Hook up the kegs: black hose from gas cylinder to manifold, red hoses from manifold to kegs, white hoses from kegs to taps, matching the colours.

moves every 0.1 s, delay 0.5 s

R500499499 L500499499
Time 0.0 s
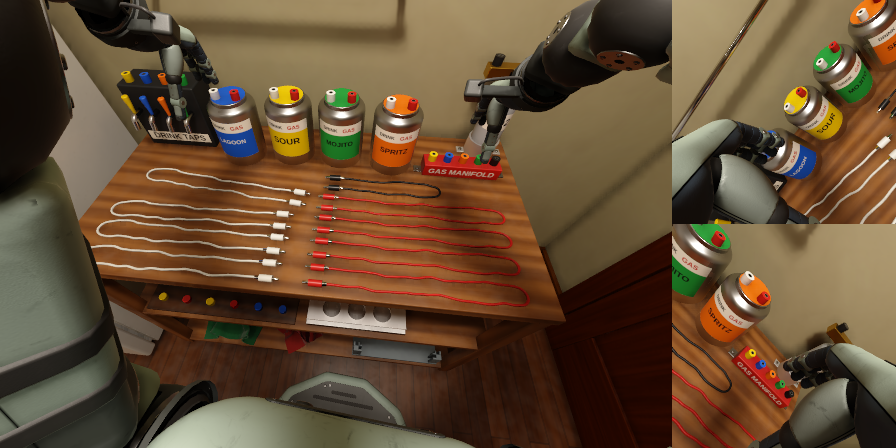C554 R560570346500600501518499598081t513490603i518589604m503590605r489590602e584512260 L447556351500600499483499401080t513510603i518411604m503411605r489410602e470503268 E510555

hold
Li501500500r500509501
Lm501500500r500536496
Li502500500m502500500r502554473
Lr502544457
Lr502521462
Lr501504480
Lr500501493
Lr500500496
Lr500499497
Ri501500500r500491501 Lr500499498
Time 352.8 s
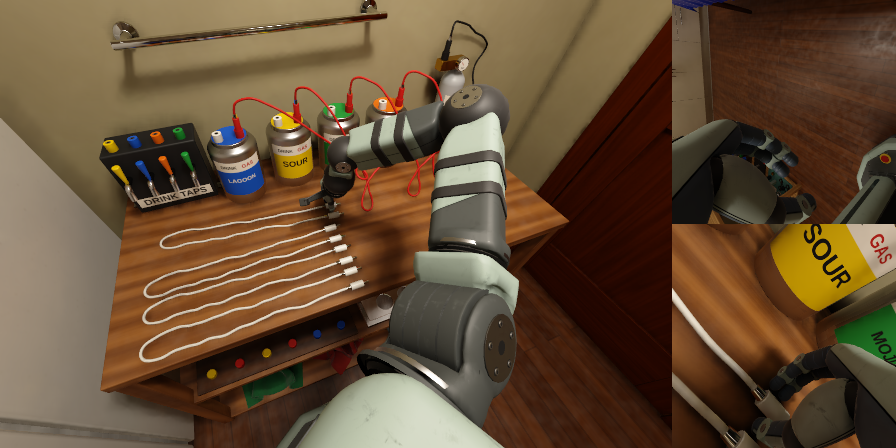C550 R496640389505600501479500598026t513520604i520558605m505559605r492534555e549550343 L414583157543581541477466591027t513480604i520441605m505441606r492466555e435505211 E449550

R501502499
Rt500501500i500499500m500499500
Rt500504500i500496500m500495500
R501503498
Rt500505500m500495500
R501503498t500505500i500496500m500495500
Ri500496500m500495500
Rt501505500i500496500m500495500
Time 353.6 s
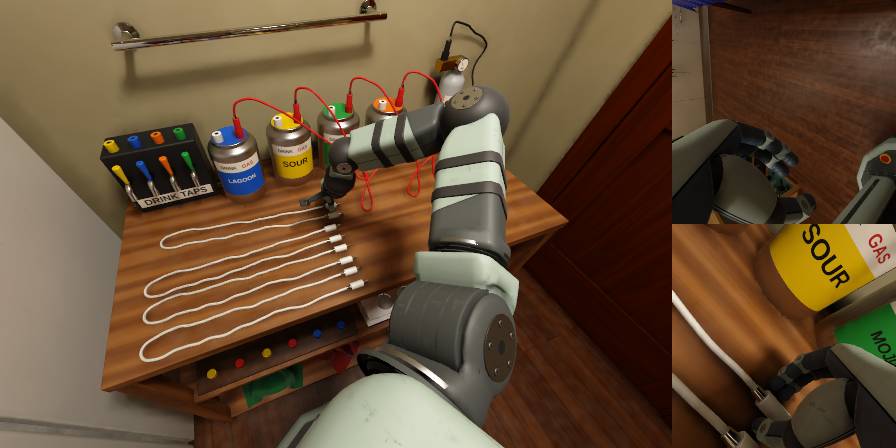C550 R496641390505600502479499598026t513520604i520559605m505558605r492534555e550551344 L414583157543581541477466591027t513480604i520441605m505441606r492466555e435505211 E449550

Rt501506500i500495500m500495500
Rt501503500i500495500m500499500
Rt501502499i500495500
Ri500495500m500500499
Rt501504499i500497500m500499499
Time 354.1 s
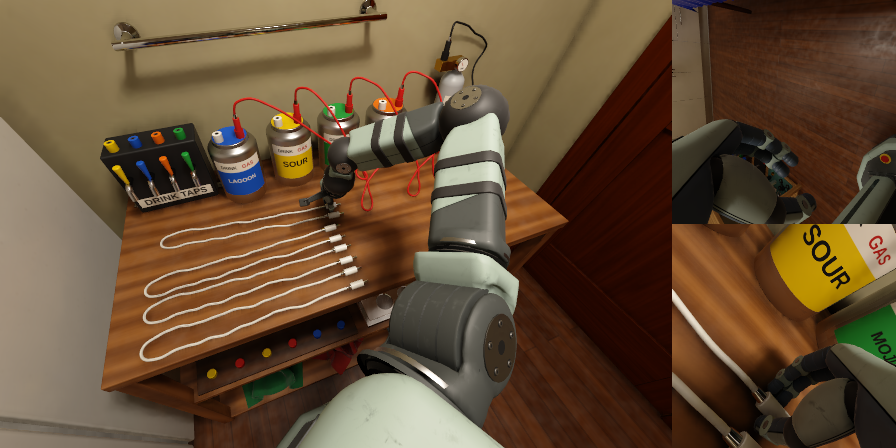C550 R496640390505600502479499598017t512523605i520555605m505550605r492534555e549551344 L414583157543581541477466591027t513480604i520441605m505441606r492466555e435505211 E449550

Rt501512497i500497498m499495498r500500499
Rt502519495i499495498m499492497r500500497
R502502498t503523492i498492496m499490495
R502499498i498491496
R502494499i498490496m500490495r500500498
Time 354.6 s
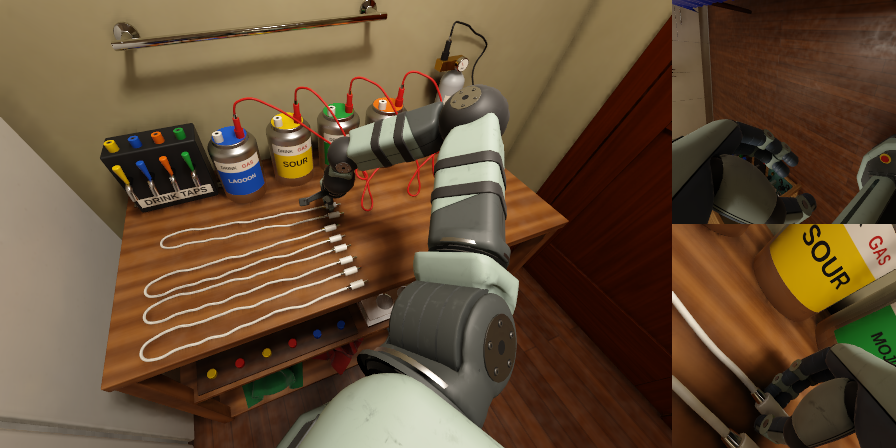C550 R495640390505600502479499598014t512523605i520548606m506550605r492534555e549551344 L414583157543581541477466591027t513480604i520441605m505441606r492466555e435505211 E449550

R502485499r500500498
R501478499r500500498
R500476499
R500479499t502520493r500500498
R500486499
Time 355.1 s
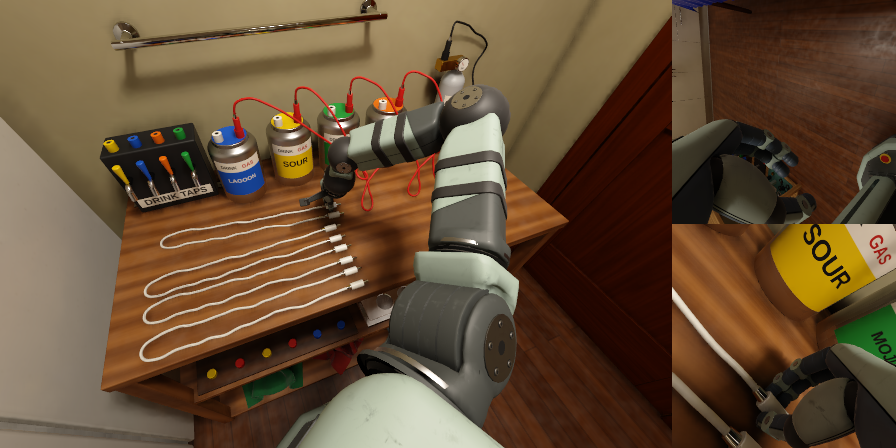C550 R496640389505600501479500598011t512526604i520549605m505549605r492534552e550550344 L414583157543581541477466591027t513480604i520441605m505441606r492466555e435505211 E449550

hold
Rr500501498
hold
R500497499t502522492m498489495
R500488499501501503500t502524491i498489496r500501499
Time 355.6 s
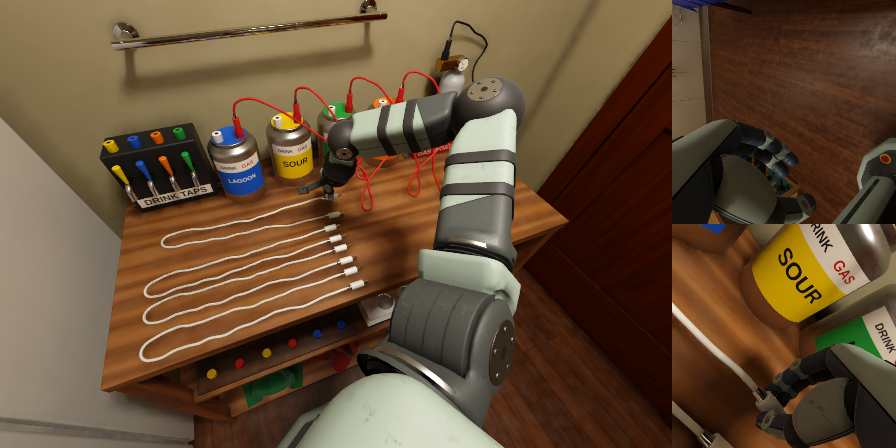C550 R496631389505600501479500598011t512526604i520549605m506549605r492534550e552547342 L414583157543581541477466591027t513480604i520441605m505441606r492466555e435505211 E449550

R499476499502503506500
R499463499502505509500e520501493
R498454498503506511500e523504492
R497448498503506514500e523511493
R497446499503506514500e519514495
R497445499503506514500e511512498
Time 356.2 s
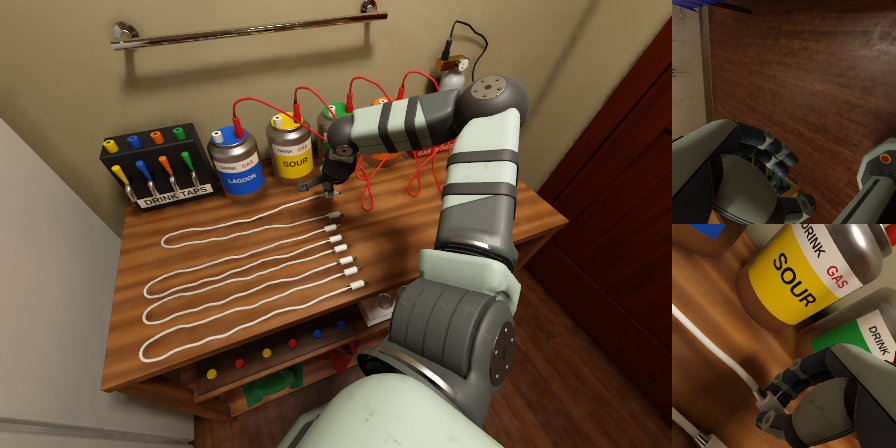C550 R496628389504600501479499598010t512526604i520549605m505549605r492535547e554546341 L414583157543581541477466591027t513480604i520441605m505441606r492466555e435505211 E449550

R497445499504507514500e506504498
R494445499504508515500e503498498
R491447498504508515500e499492498
R487451498504508516500
R482457499504507516500
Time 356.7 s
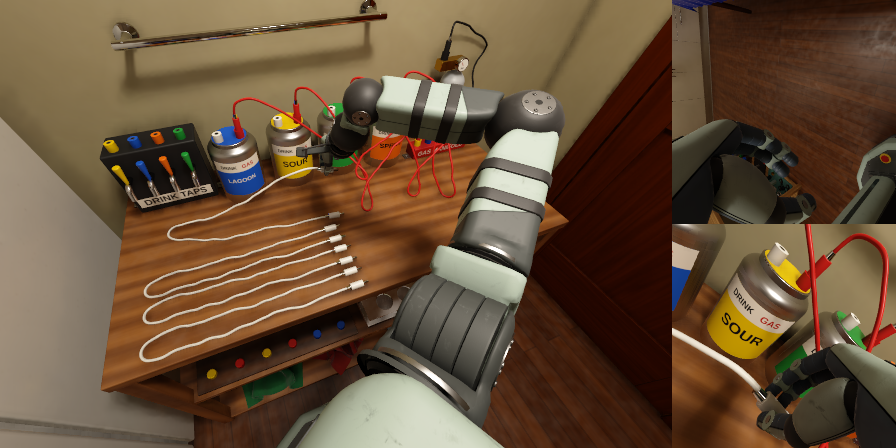C550 R493605389483598507490491599010t512526604i520549605m505549605r492536547e565550337 L414583157543581541477466591027t513480604i520441605m505441606r492466555e435505211 E449550

R476465499505508517500
R471476499504508517500
R464487499504508518500
R459495500504508518500
R456501500505508518500
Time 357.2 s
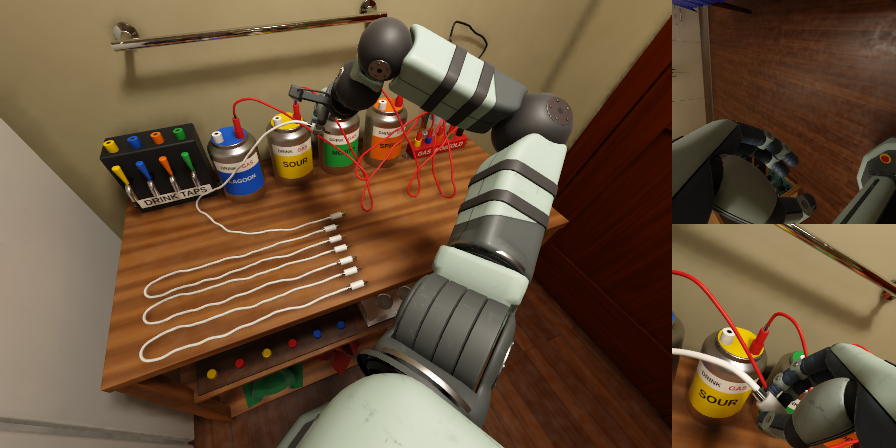C550 R489578389459589517507484598010t512526604i520549605m505549605r492536547e566549336 L414583157543581541477466591027t513480604i520441605m505441606r492466555e435505211 E449550

R456502500505508517500
R457504499504508517500
R457505499504508518500
R457506500504508518500
R458506500504508518500
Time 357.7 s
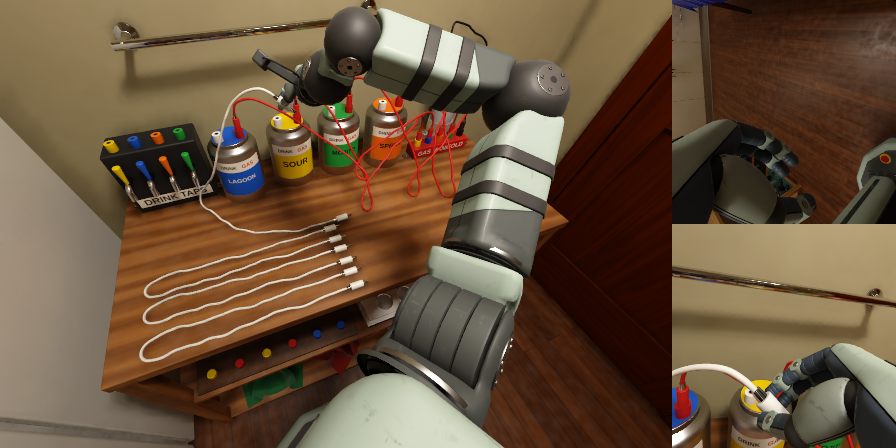C550 R471566390437571531527482595010t512526604i520549605m505549605r492536547e557539336 L414583157543581541477466591027t513480604i520441605m505441606r492466555e435505211 E449550

R458507500504508518500
R458508500505508518500
R457509500505508518500
R458512500504508517500
R463518501503506514500t502523491i498488495m500488494r500501500
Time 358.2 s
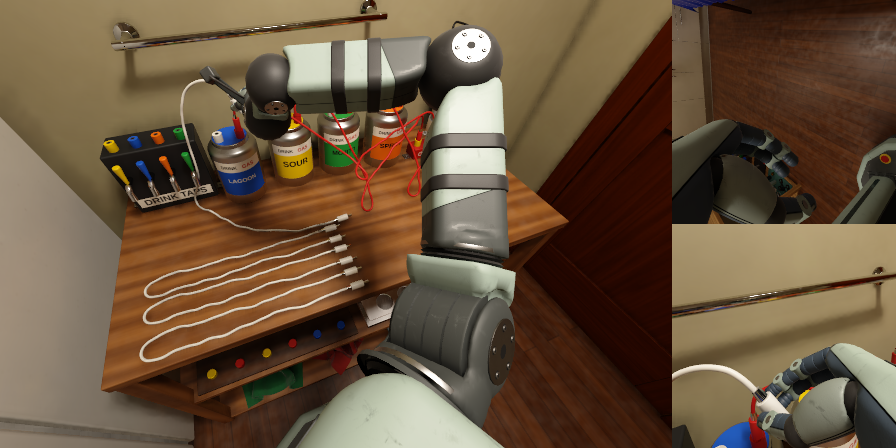C550 R448567392424546546545486588010t511526604i520549605m505549605r492536547e533532338 L414583157543581541477466591027t513480604i520441605m505441606r492466555e435505211 E449550

R472523503502505511500
R483523504
R493519504501501502500
R499511502
hold
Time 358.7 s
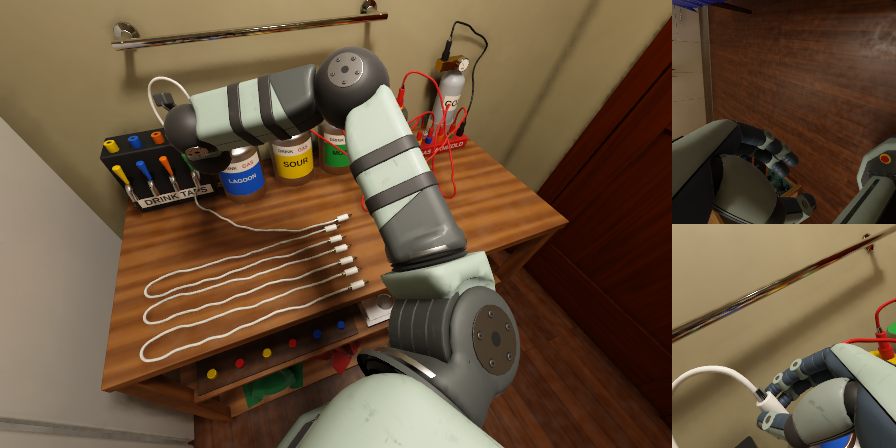C550 R425571393422518560560495580010t511526604i520549605m505549605r492536547e502538335 L414583157543581541477466591027t513480604i520441605m505441606r492466555e436505211 E449550

hold
hold
R501491501498500502500
R499483504496500504500
R492481510496500504500
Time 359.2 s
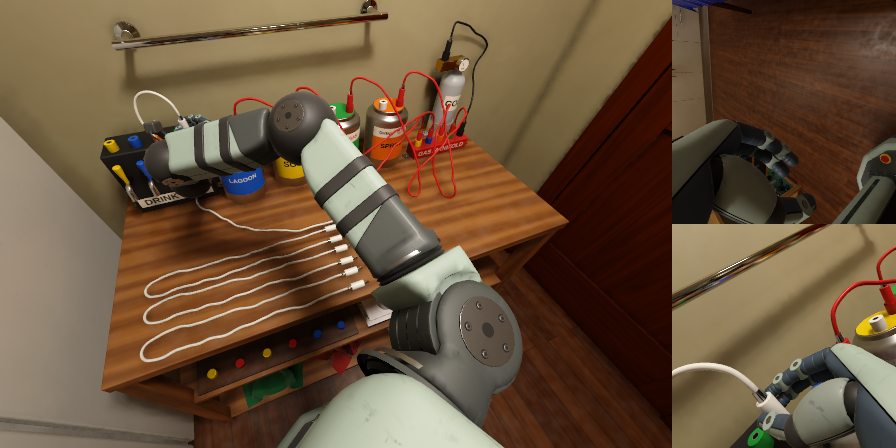C550 R416581394424508564564500577010t511526604i519549605m506549605r492537547e490548333 L414583157543581541477466591027t513480604i520441605m505441606r492466555e436505211 E449550

R484485516497500503500
R478494519
R477502519
R485510513
R494515506
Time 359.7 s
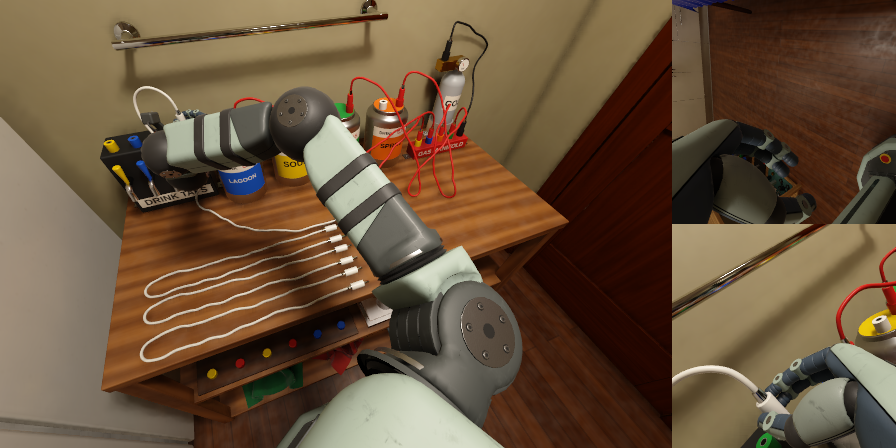C550 R416577396423508564564504577010t511526604i519549605m506549605r492537547e491546333 L414583157543581541477466591027t513480604i520441605m505441606r492466555e436505211 E449550

R500514501
R501510499
R502505499
hold
hold
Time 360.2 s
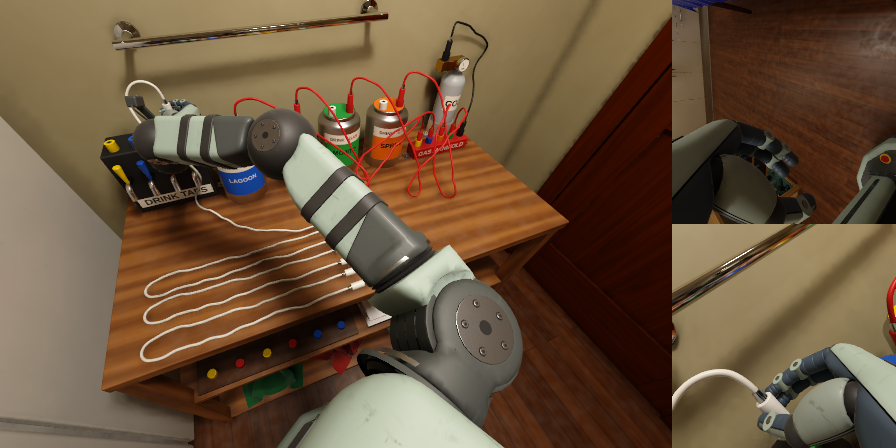C550 R406578404423508564564507577010t511526604i519549605m506549605r492537547e484551329 L414583157543581541477466591027t513480604i520441605m505441606r492466555e436505211 E449550

hold
Rt504523491
hold
hold
R502499500
hold
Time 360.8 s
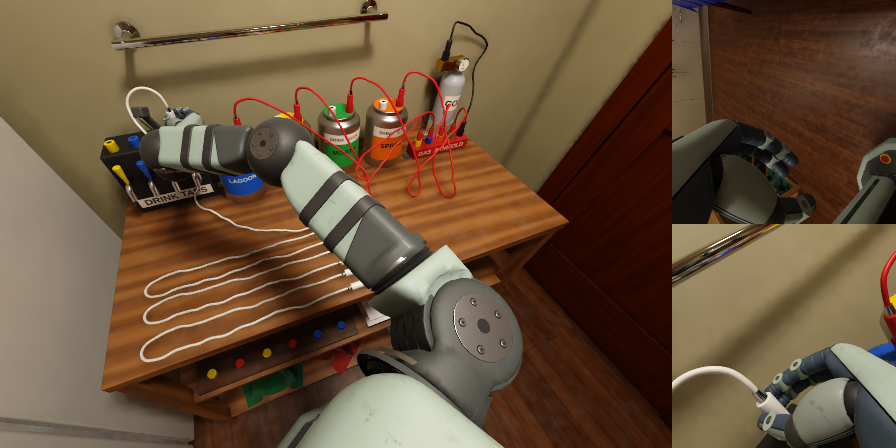C550 R406582404423508563564507577010t511526604i519549605m506549605r492537547e482554329 L414583157543581541477466591027t513480604i520441605m505441606r492466555e436505211 E449550

hold
hold
R501500499
R500501499
R500502499
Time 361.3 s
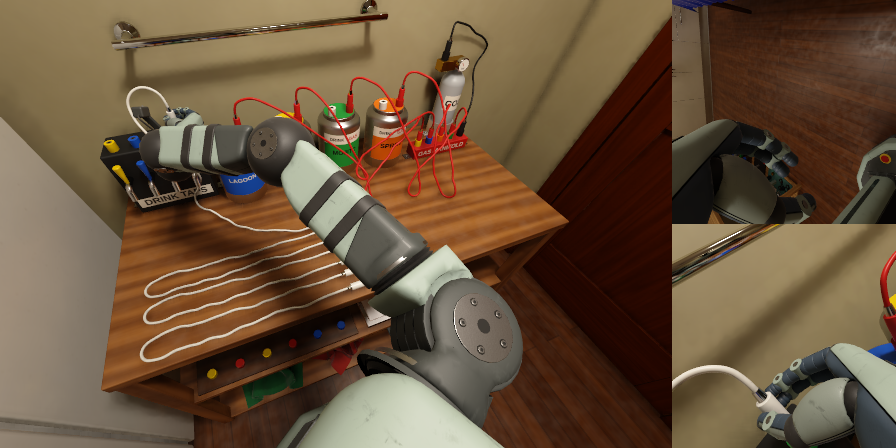C550 R406582405423508563564507577010t511526604i519549605m506549605r492537547e482554329 L414583157543581541477466591027t513480604i520441605m505441606r492466555e436505211 E449550

R501503499
R502503500
R502504500
hold
R501502499499500500500
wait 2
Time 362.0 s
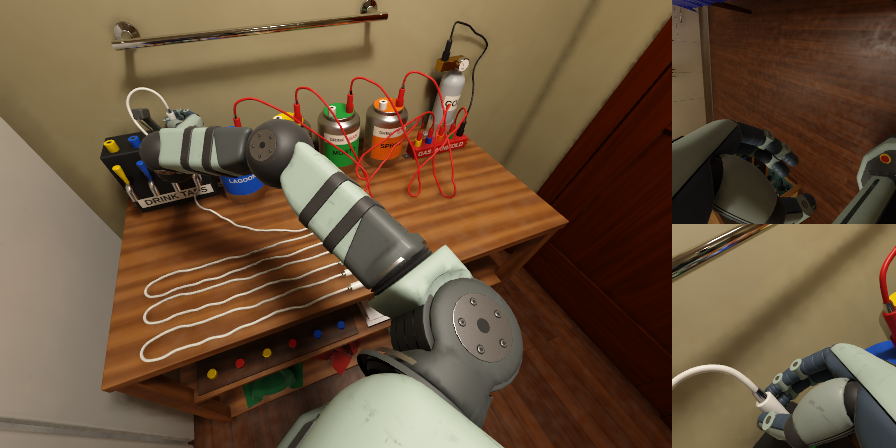C550 R406583404423508563564507577010t511526604i520549605m506549605r492537547e482555329 L414583157543581541477466591027t513480604i520441605m505441606r492466555e436505211 E449550

R501503499501500500500
R501505498502500500500
R501506498
R500507499
R500507499500500499500
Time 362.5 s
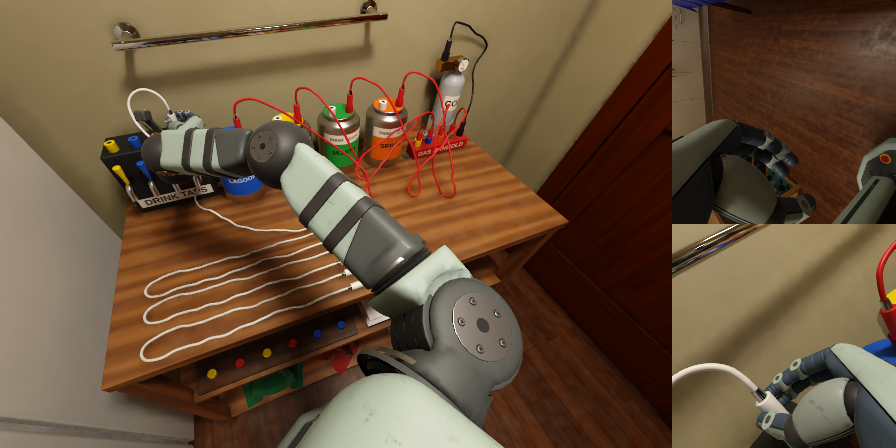C550 R406583405423508564564507576010t512526604i520549605m506549605r492537547e482555329 L414583157543581541477466591027t513480604i520441605m505441606r492466555e436505211 E449550

R500506499
hold
hold
R500506499499500498500t502527489i498486494m498486493
Rt502527488m498485492
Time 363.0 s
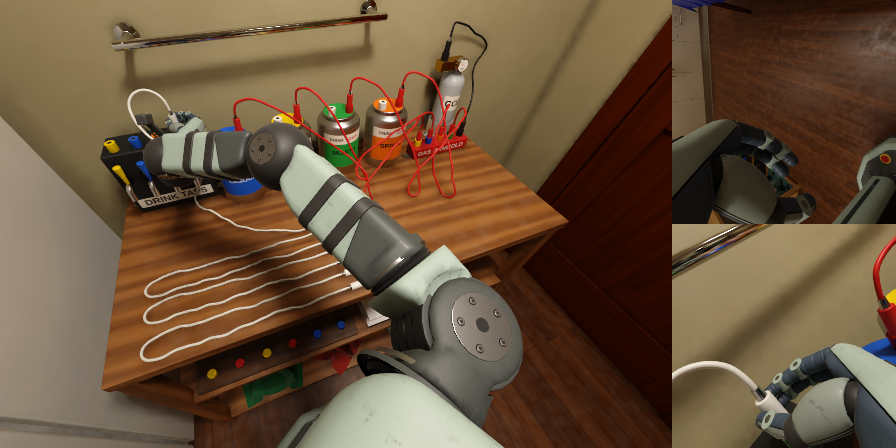C550 R406584405423506564564506576010t513526605i520549605m506549605r492537547e481556329 L414583157543581541477466591027t513480604i520441605m505441606r492466555e435505211 E449550

R500508499t502528488i497486494
R500509499499499498500m502485492
Rm504485492
Rt501528488i496485494
hold
